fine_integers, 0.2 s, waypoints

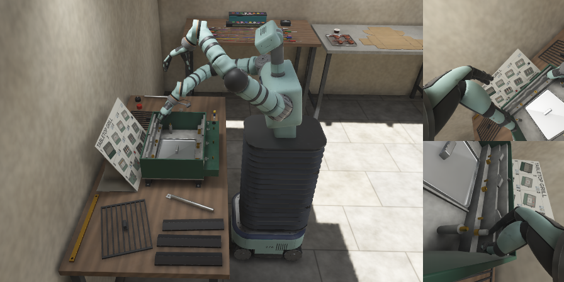R 635 -50 122, 36 -20 -91, 56 83 4, 12, tips 13 22 104, 13 56 105, 5 37 62. L 515 129 509, 0 0 -100, -100 0 0, 81, tips 13 10 103, 18 -89 104, 3 -90 105. Base. Camera 350 1564 1176, 1 -81 -59, -100 -2 1
63523,-5043,12205,8081,25985,-1174,1171,1275,2188,10439,1260,5550,10513,480,3687,6201,51506,12852,50903,-22204,22196,23,8060,1270,1031,10332,1784,-8904,10426,344,-8953,10525,0,0,0

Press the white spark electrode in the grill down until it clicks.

63665,-5294,10561,7997,26053,-1255,1322,1243,2175,10431,1209,5705,10554,470,3690,6215,51650,12818,50858,-22225,22207,16,8060,1270,1031,10332,1784,-8904,10426,344,-8953,10525,58,2,-4
